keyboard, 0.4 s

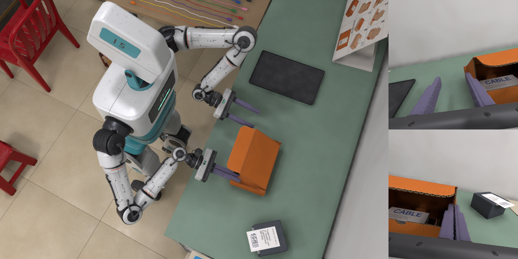R 118 1465 380, 92 19 -35, -35 -2 -94, 2. L 197 1447 637, 89 25 -38, -40 5 -91, 60. Base. Camera 2422, -4 93 38, 100 4 0

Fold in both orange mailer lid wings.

R> f1 x2 L> d32 r35 s2 i13 e9 j3
